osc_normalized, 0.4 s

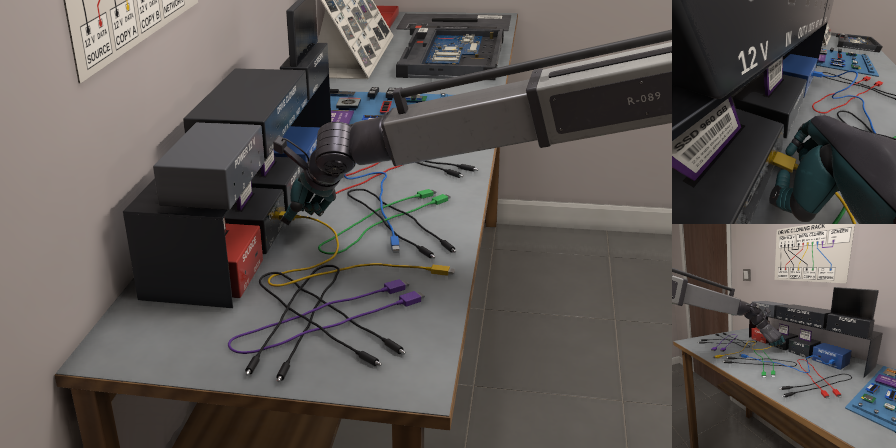R 846 18 29, 48 26 -84, 22 -96 -16, 4, tips 15 31 104, 18 68 104, 7 32 70, -8 28 64, -17 31 56. Base. Camera 146 1331 777, 37 -81 -46, -92 -39 -4

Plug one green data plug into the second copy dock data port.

[-0.297, -0.068, 0.204, -0.113, 0.014, -0.038, 0.86, 0.007, -0.012, -0.002, 0.003, -0.005, 0.007, 0.000, 0.012, 0.064, -0.001, 0.002, 0.044, -0.009, -0.001, 0.048, 0.000, 0.000, 0.000]
